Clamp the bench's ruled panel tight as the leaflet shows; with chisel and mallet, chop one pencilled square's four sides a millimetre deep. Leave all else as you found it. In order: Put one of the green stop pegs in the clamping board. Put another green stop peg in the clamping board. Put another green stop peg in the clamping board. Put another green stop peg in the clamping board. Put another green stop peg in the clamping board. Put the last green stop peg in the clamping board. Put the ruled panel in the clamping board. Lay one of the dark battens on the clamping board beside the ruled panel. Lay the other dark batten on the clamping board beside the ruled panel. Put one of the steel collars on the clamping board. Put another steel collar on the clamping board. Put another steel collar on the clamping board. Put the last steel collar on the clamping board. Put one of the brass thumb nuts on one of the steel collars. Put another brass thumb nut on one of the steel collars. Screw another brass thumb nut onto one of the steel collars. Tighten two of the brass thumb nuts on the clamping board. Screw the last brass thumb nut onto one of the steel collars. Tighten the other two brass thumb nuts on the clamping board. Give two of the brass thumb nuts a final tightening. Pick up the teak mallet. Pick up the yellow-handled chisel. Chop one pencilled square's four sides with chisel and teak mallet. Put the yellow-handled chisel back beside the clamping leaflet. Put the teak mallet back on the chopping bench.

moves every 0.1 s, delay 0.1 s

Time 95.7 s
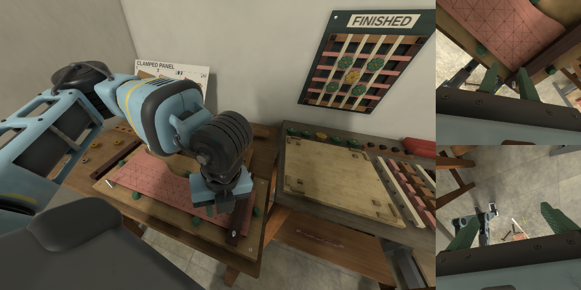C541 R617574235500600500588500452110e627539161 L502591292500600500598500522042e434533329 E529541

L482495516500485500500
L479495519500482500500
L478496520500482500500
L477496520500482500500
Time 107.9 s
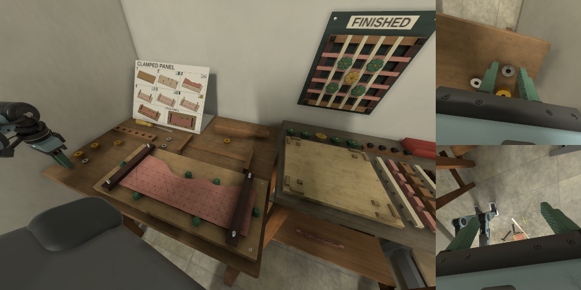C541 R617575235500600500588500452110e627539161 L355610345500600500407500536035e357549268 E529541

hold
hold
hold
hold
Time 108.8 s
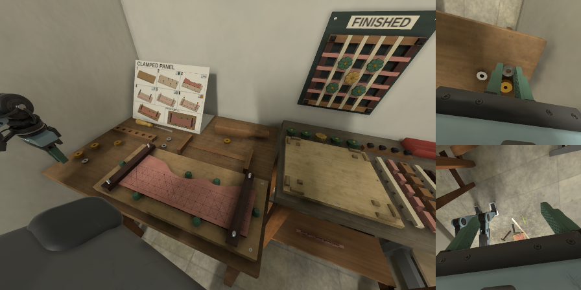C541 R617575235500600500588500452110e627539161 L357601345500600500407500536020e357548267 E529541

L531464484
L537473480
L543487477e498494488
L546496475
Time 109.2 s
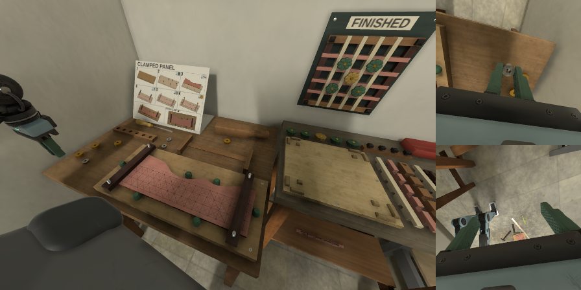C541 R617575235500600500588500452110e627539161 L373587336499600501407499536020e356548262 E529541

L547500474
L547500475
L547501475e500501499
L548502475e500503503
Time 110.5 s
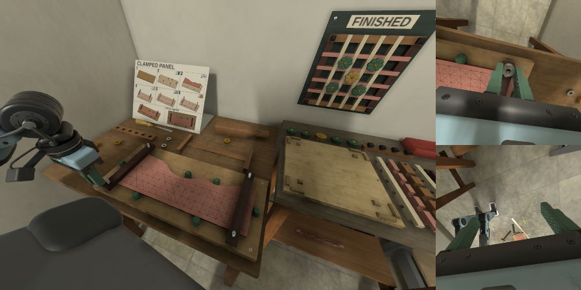C541 R617574235500600500588500452110e627539161 L415592313500600500407500536020e356547264 E529541

L507504517
L505505514
L502504505
L500504500
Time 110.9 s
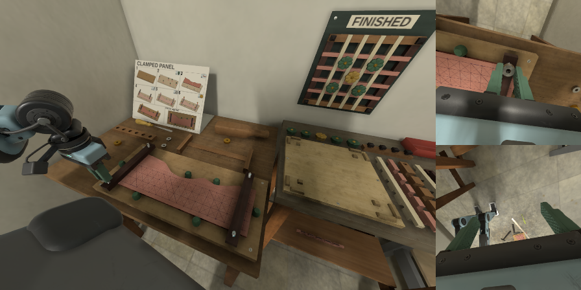C542 R617575235500600500588500452110e627539161 L417593318501600500407501536020e357546269 E529541

L500505499
L500507500
L500507500
L500507500
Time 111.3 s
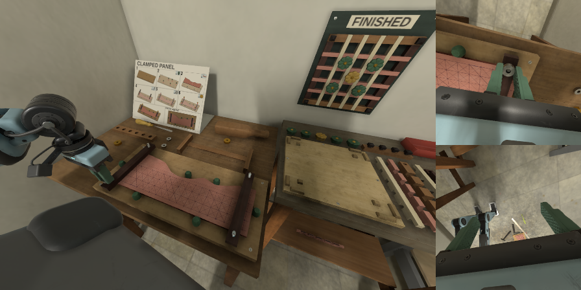C541 R617574235500600500588500452110e627539161 L417595318501600500407500536020e357546269 E529541

L500507500
hold
hold
hold
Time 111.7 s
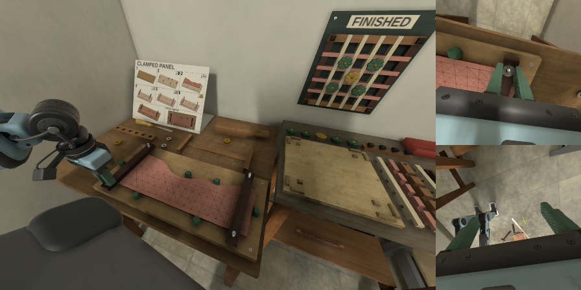C541 R617574235500600500588500452110e627539161 L417598318501600500407500536020e357546269 E529541

L500501500500500500512
hold
hold
hold
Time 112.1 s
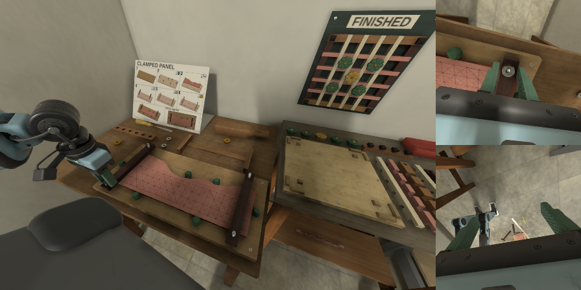C541 R617574235500600500588500452110e627539161 L417598318501600500407501536032e357546269 E529541

L499492500
L498478501
L488475508
L472484520e498503494
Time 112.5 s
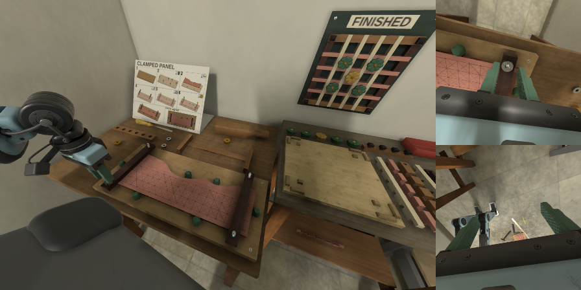C541 R617575235500600500588500452110e627539161 L415591319501600500407500536032e357546268 E529541

L460494528e498504493
L456499530e499503496
L456501530
L456501530
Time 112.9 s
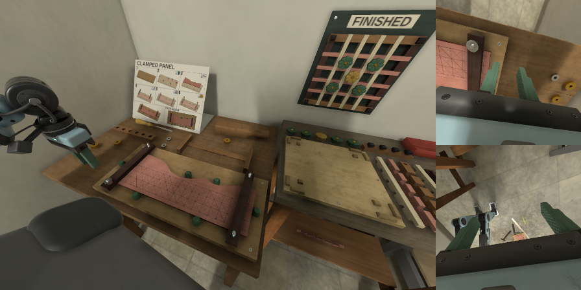C541 R617574235500600501588500452110e627539161 L400589330501600500407501536032e357547267 E529541

L456501531
L456503531
L459511529e503503512
L463523526
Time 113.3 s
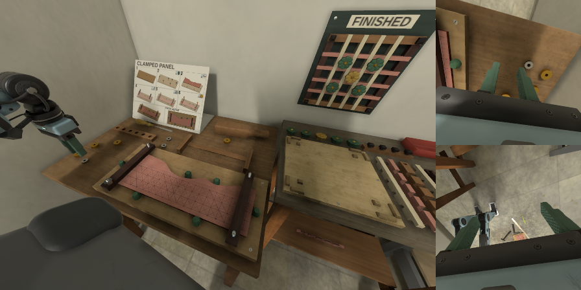C541 R617574235500600500588500452110e627539161 L381590343501600500407501536032e357545269 E529541

L473531519
L485533510
L495525504
L499512501
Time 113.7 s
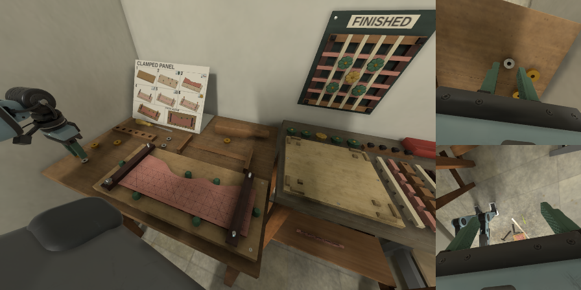C541 R617574235500600500588500452110e627539161 L371603350501600500407501536032e359546273 E529541

hold
hold
L500505500
L500510500500500501500
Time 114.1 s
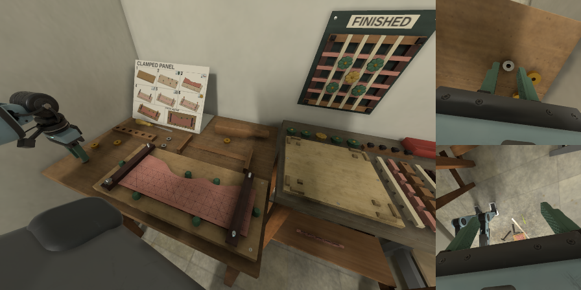C541 R617574235500600500588500452110e627539161 L371605350501600500407501536032e359546273 E529541

L500512500
L500510500
L500506500
hold
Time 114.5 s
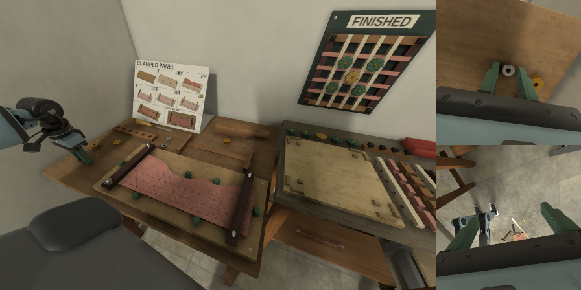C541 R617574235500600500588500452110e627539161 L371609350500600500407500536032e359546274 E529541

hold
L500500500500499500468
hold
hold
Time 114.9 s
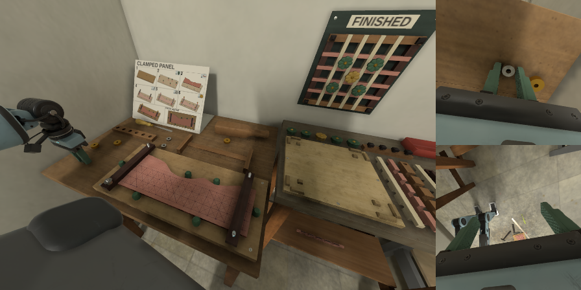C541 R617574235500600500588500452110e627539161 L371609350500600500406500535021e359546274 E529541

hold
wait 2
L504489501
L512478501
L527477502
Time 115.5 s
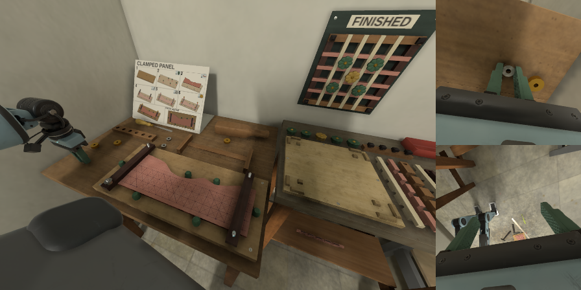C541 R617574235500600500588500452110e628539161 L371608350500600500406500535020e359546274 E529541

L540481504e504503512
L547484505500501500500e506504516
L548485504
L548486503500500500500
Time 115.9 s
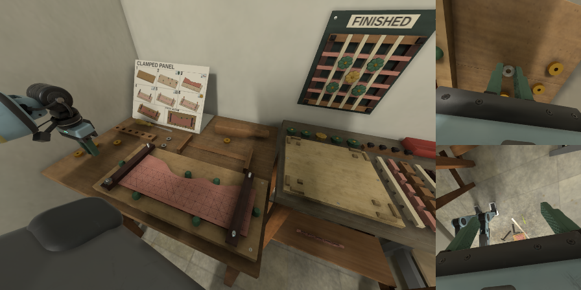C541 R617574235500600500588500452110e627539161 L386599351500600501406499535020e360546278 E529541

L549488504
L549491504
L549493504
L549495504
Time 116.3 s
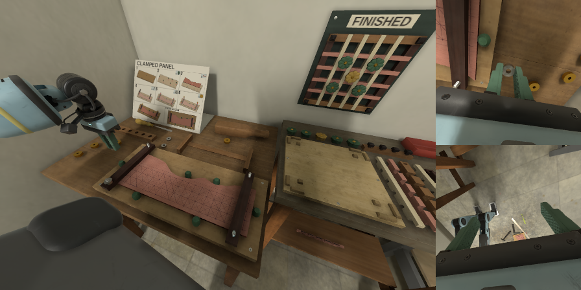C541 R617574235500600500588500452110e627539161 L408593353499600501406499535020e365546288 E529541

L548496504
L541498503
L530499503
L516500502
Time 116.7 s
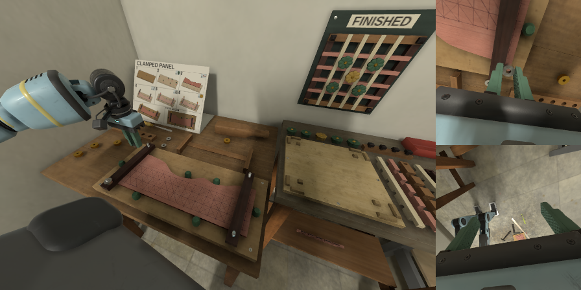C541 R617574235500600500588500452110e627539161 L429592354499600500406499535020e375547302 E529541

hold
hold
hold
L503502509
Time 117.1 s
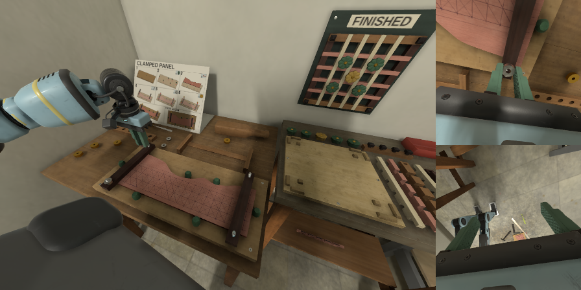C541 R617574235500600500588500452110e627539161 L432592355500600501406500535020e375547303 E529541

L506504516
L504504513
L501503505
L500504500
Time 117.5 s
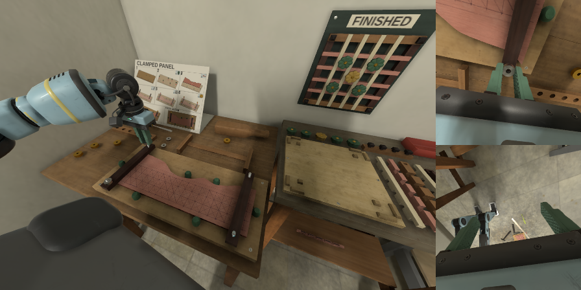C542 R617574235500600500588500452110e627539161 L433593359500600500406500535020e378547305 E529541

L500505500
L500507500
L500508500
L500507500
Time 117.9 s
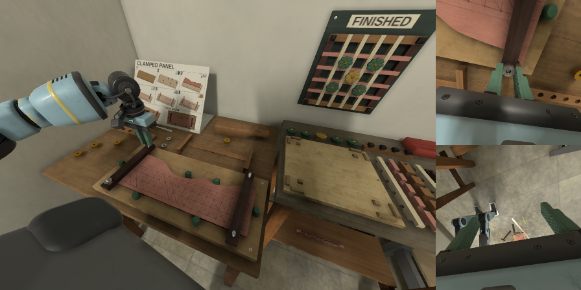C541 R617574235500600500588500452110e627539161 L433596359500600500406500535020e378548305 E529541

L500506500
L500504500
hold
hold
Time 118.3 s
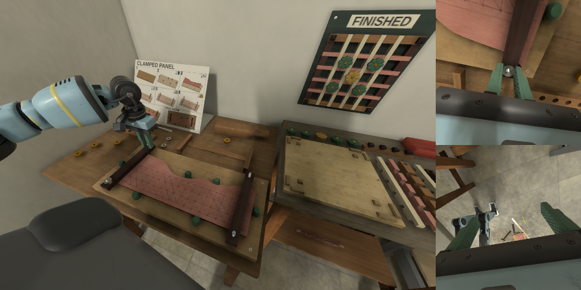C541 R617574235500600500588500452110e627539161 L433597359500600500406500535020e378548305 E529541

L500501500499500500512
hold
hold
hold
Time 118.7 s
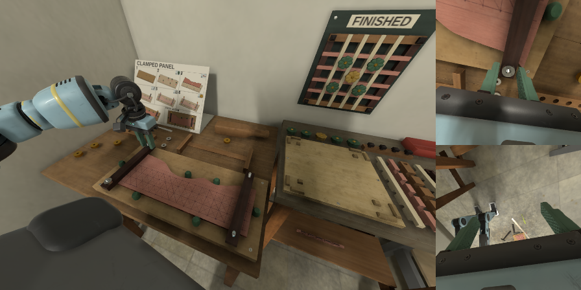C541 R617574235500600500588500452110e627539161 L433598359500600500406500535032e378548305 E529541

L500494500e499495500
L501484501
L507482510
L517491523500501500503
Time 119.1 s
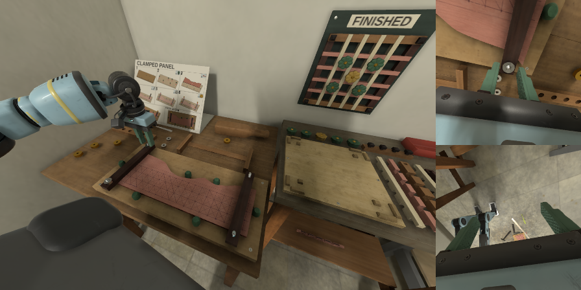C541 R617574235500600500588500452110e627539161 L434593360500600500406500535032e378547306 E529541

L521506529
L519521525
L512528517
L505526507
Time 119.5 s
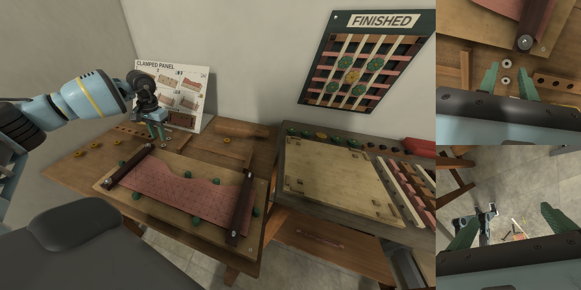C541 R617574235500600500588500452110e627539161 L442599371500600499407500536035e389549315 E529541

L500518502
L500508500
hold
hold
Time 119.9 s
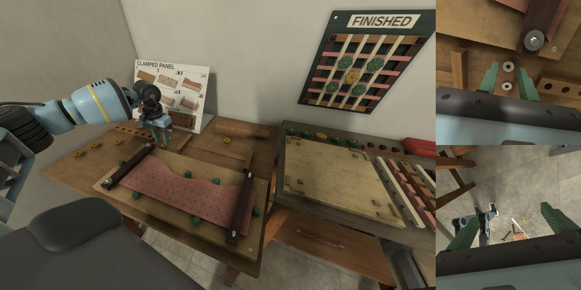C541 R617574235500600500588500452110e627539161 L442604372500600500407500536035e390550315 E529541

hold
L499505500501499500500
L500510501
L500511501
L500509501
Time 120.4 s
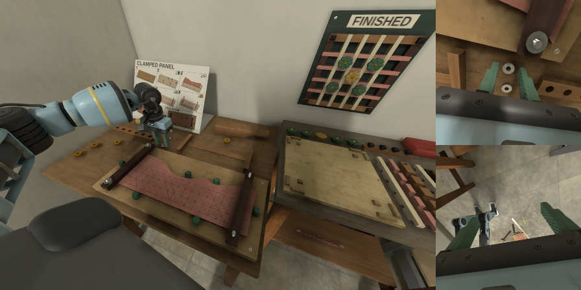C541 R617574235500600500588500452110e627539161 L442607372500600501406500535035e390551315 E529541

L500506500
hold
hold
L500500500500500500465
